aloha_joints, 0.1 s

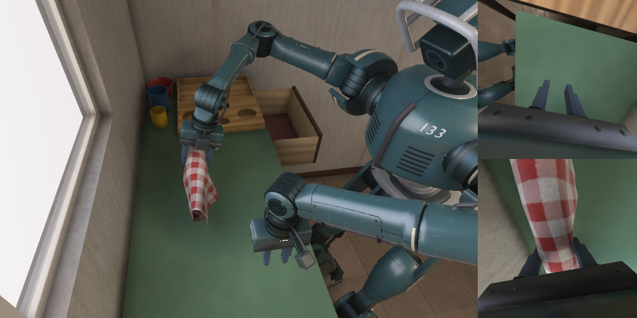R joints 110 50 -113 96 -91 74 -29, 535 -281 935, 24 -6 -97, -93 27 -25, 56. L joints 118 19 -122 92 -63 69 -45, 474 78 934, 0 0 -100, 96 -27 0, 30. Torso joints 337. Base. Camera 691 351 1544, -31 -66 -69, -91 41 1
[2.053, 0.337, -2.130, 1.614, -1.106, 1.203, -0.782, 0.27, 1.915, 0.872, -1.968, 1.674, -1.582, 1.293, -0.504, 0.51, 0.337, 0.000, 0.000, 0.000]

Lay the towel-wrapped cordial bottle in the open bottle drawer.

[2.055, 0.338, -2.130, 1.617, -1.107, 1.203, -0.780, 0.27, 1.924, 0.876, -1.969, 1.683, -1.578, 1.301, -0.502, 0.42, 0.337, 0.000, 0.000, 0.000]
